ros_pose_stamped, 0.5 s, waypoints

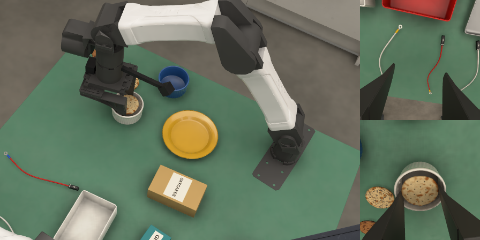R 416 -164 904, 2 2 -100, -35 94 1, 54. L 396 295 973, 1 -4 -100, -7 100 -4, 75. Camera 25 384 1913, 22 -49 -84, -83 -56 10
right_pose: {position: {x: 0.4164, y: -0.1641, z: 0.9041}, orientation: {x: -0.179, y: 0.984, z: 0.006, w: 0.013}}
right_gripper: {position: 0.0544}
left_pose: {position: {x: 0.3964, y: 0.2949, z: 0.9733}, orientation: {x: -0.036, y: 0.999, z: -0.019, w: 0.002}}
left_gripper: {position: 0.0750}

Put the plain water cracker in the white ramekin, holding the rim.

right_pose: {position: {x: 0.4159, y: -0.1643, z: 0.9010}, orientation: {x: -0.179, y: 0.984, z: 0.006, w: 0.013}}
right_gripper: {position: 0.0574}
